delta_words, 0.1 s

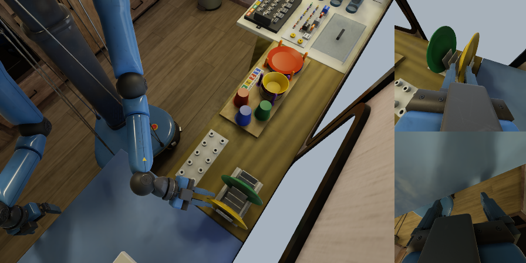R -577 864 43, 0 100 0, -77 0 -64, 94. L 12 783 102, 88 46 -15, -27 21 -94, 24. Base. Camera 1671, -3 91 40, 100 3 0

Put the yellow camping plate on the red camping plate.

R right 0 L right 0 close 24 B500500500
